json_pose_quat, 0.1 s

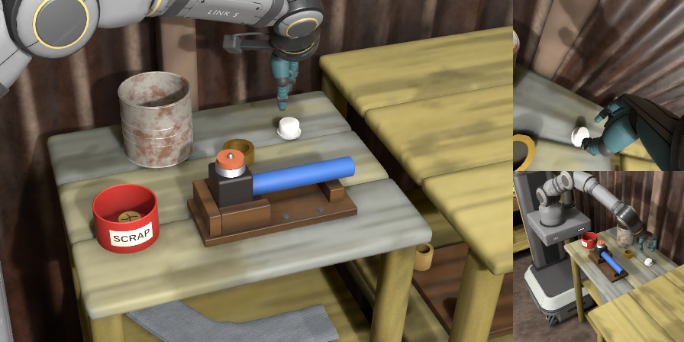R 604 217 73, -1 0 -100, 45 89 0, 20, tips 13 17 104, 12 62 106, 5 37 62. Base. Camera 214 -709 666, 29 76 -59, 94 -35 1
{"arm": {"position": [0.604, 0.217, 0.073], "rotation": [0.007, -0.230, -0.973, 0.001], "gripper": 0.020, "thumb": [0.013, 0.017, 0.104], "index": [0.012, 0.062, 0.106], "middle": [0.005, 0.037, 0.062]}, "base": [0.000, 0.000, 0.000]}

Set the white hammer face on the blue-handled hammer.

{"arm": {"position": [0.618, 0.225, 0.062], "rotation": [0.000, -0.235, -0.972, 0.002], "thumb": [0.013, 0.017, 0.105]}}
